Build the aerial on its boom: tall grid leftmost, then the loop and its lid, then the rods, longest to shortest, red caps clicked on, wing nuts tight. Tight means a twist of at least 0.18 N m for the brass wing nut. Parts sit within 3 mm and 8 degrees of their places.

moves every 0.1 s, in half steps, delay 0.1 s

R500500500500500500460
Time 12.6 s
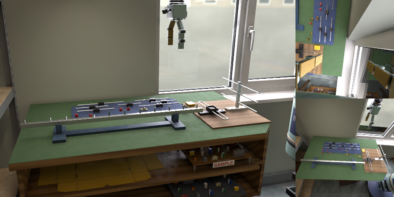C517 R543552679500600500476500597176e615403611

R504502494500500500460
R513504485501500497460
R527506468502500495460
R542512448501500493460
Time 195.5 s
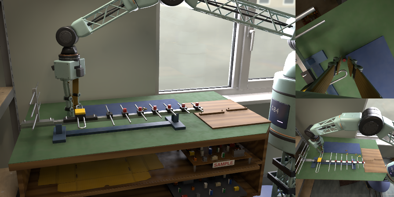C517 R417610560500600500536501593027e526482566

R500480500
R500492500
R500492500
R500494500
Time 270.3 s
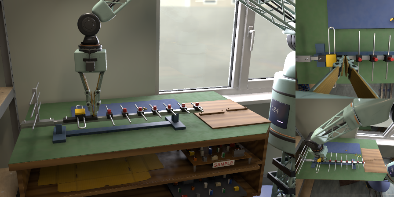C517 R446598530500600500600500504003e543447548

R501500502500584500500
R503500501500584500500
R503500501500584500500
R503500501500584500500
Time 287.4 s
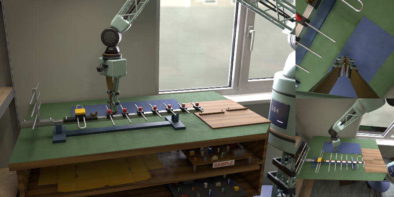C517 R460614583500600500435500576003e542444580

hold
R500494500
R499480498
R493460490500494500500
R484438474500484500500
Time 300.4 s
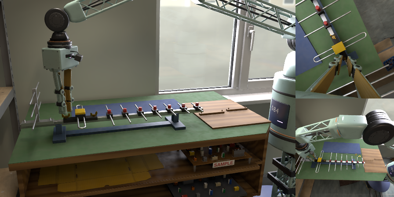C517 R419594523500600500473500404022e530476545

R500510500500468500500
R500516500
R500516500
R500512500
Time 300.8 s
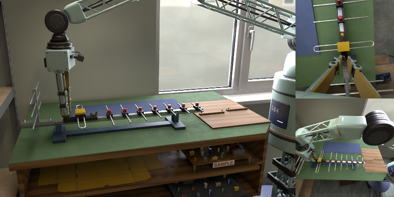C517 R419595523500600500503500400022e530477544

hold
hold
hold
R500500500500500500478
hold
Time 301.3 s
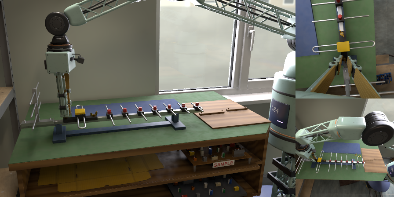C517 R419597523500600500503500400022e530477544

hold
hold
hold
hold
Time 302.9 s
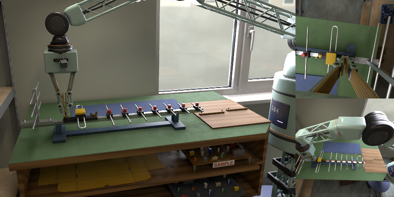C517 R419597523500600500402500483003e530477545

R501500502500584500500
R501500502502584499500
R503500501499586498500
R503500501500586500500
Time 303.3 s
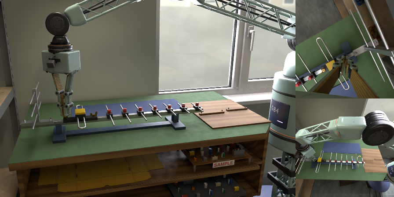C517 R419597523499600500407500536003e530477544

R503500501500584500500
R503500501502584499500
R503500501499584498500
R503500501499584498500
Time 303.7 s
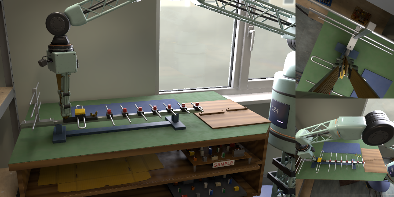C517 R419597523499600500452499588003e530477544

R503500501499584498500
R503500501500584500500
R503500501499586498500
R504500500499586498500
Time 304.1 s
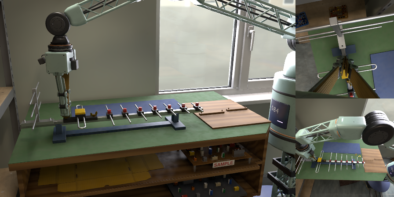C517 R419597523499600500505500600003e530477545

R504500498499584498500
R504500498501584497500
R502500499501584497500
R502500499500584500500
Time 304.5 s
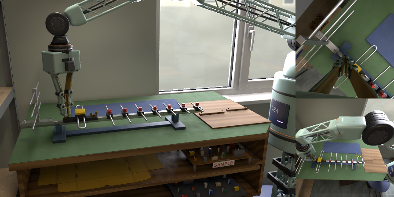C517 R419597523500600500569500573003e530477545

R502500499498584501500
R502500499498584501500
R502500499499586498500
R501500497499586498500
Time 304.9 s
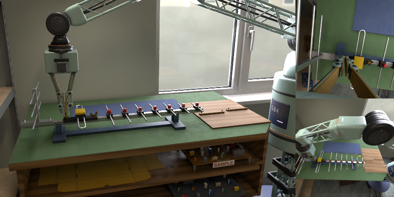C517 R419597523499600500598501519003e530476545

R501500497499584498500
R501500497500584500500
R501500497498584501500
R501500497498584501500
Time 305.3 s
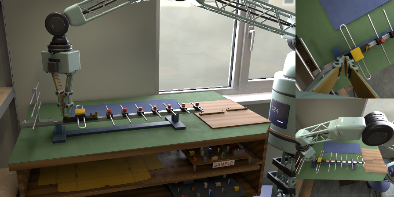C517 R419597523500600500594500465003e530477544

R499500498500584500500
R499500498500586500500
R499500498498566501500
R499500498498532501500
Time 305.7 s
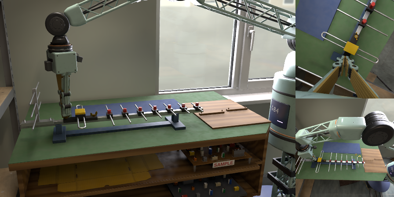C517 R419597523500600501548501413003e530477544

hold
hold
R499500498500500500516
hold
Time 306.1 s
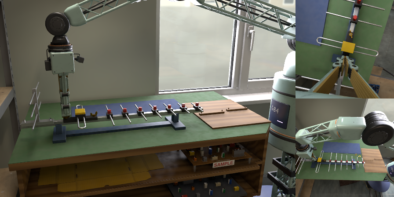C517 R419597523500600500536500407003e530477545

hold
hold
R501498502
R501488502
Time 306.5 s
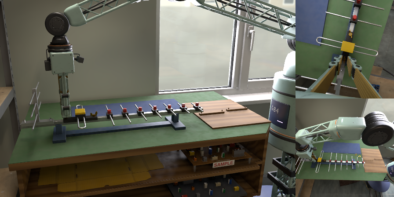C517 R419597523500600500535500406022e530477544

R500480500500494500500
R500482500500466500500
R500490500500434500500
R500496500500418500500
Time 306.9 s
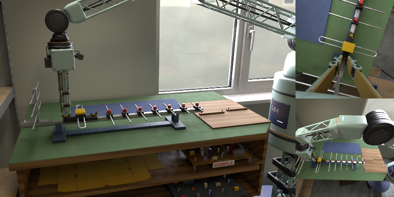C517 R419595523500600500539500408022e530475545

R500498500500414500500
R500500500500414500500
R500500500500416500500
R500500500500416500500
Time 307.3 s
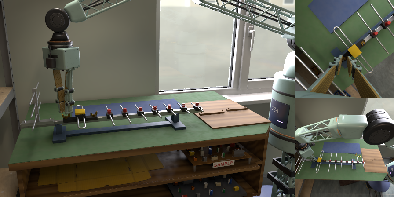C517 R420594523500600500588500453022e531475545

R500500500500416500500
R500500500500416500500
R500500500500416500500
R500500500500414500500
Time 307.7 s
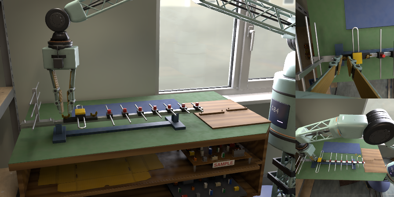C517 R420594523500600500599500513022e531475545

R500500500500414500500
R500500500500416500500
R500500500500416500500
R500500500500416500500
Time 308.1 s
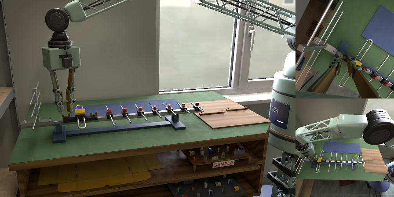C517 R420594523500600500572500569022e531475545

R500500500500416500500
R500500500500416500500
R500500500500416500500
R500500500500414500500
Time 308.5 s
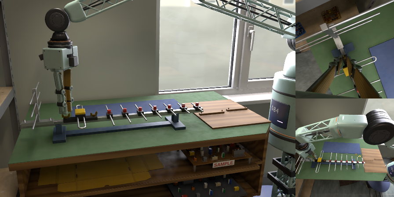C517 R419594523500600499519500598022e530475545

R500502500500414500500
R500502500500416500500
R500500500501416502500
R500500500501416502500
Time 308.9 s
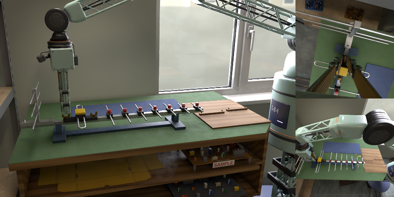C517 R419594523500600499457501590022e530476545

R500498500500416500500
R498500501500416500500
R500500500500416500500
R502500499500416500500
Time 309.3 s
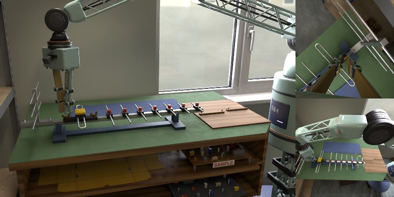C517 R419594523500600500416500555022e530475545

R500502500500416500500
R500502500500416500500
R500500500500416500500
R500500500501414502500
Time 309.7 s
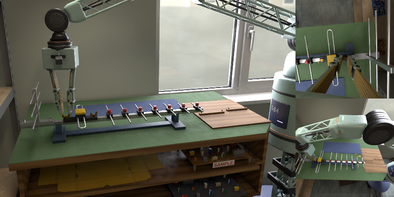C517 R419594523500600500401500488022e530476545

R500500500501414502500
R500500500500416500500
R498500501500416500500
R500500500500416500500
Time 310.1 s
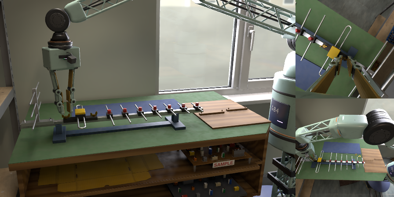C517 R419594523500600500427500432022e531475545

R500498500500416500500
R500500500500416500500
R500502500500422500500
R500508500500450500500
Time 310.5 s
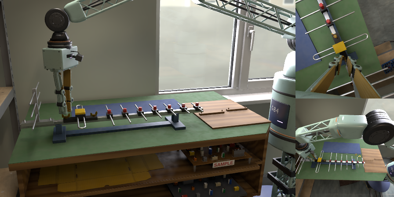C517 R419594523500600500473500404022e530475545

R500514500
R500516500
R500514500
hold
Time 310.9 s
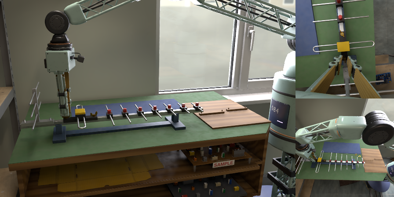C517 R419596523500600500503500400022e530477545

hold
hold
hold
hold
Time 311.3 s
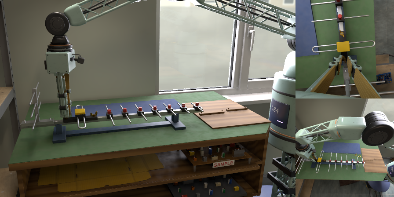C517 R419597523500600500503500400022e530477545

R500500500500500500478
hold
hold
hold
hold
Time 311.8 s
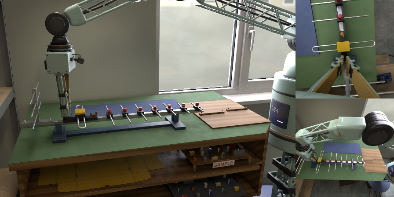C517 R419597523500600500502500400010e530477545

hold
R500500500500518500500
R500500500500552500500
R500500500500576500500
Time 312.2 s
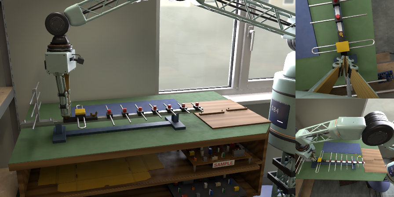C517 R419597523500600500498500400003e530477545

R500500500500584500500
R500500500500584500500
R500500500500584500500
R500500500500584500500
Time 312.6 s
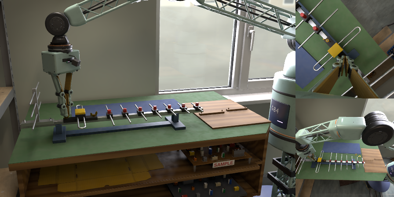C517 R419597523500600500443500418003e530477545

R500500500500584500500
R500500500500586500500
R500500500500586500500
R502500499500584500500
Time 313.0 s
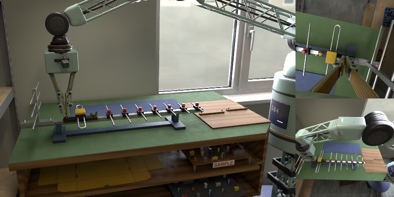C517 R419597523500600500403500475003e530477545

R502500499500584500500
R500500500500584500500
R501500502499586498500
R501500502499586498500
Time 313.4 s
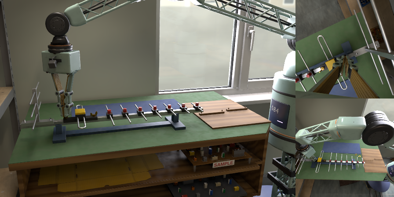C517 R419597523500600500407500536003e530477544

R503500501500584500500
R502500499500584500500
R502500499500584500500
R502500499500584500500
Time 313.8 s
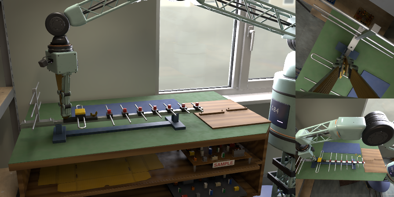C517 R419597523500600500446500584003e530477544

R503500501500584500500
R503500501500586500500
R503500501498586501500
R502500499500584500500
